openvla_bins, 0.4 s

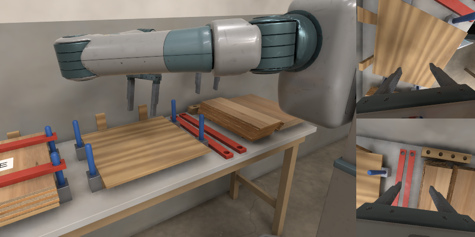R 138 -141 1179, -4 88 48, 86 -22 47, 95. L -139 -32 930, -9 97 22, 86 19 -47, 96. Base. Camera 524, -2 -92 -39

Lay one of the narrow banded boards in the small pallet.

143 106 199 116 133 121 190 205 124 133 133 93 110 192 128 128 128
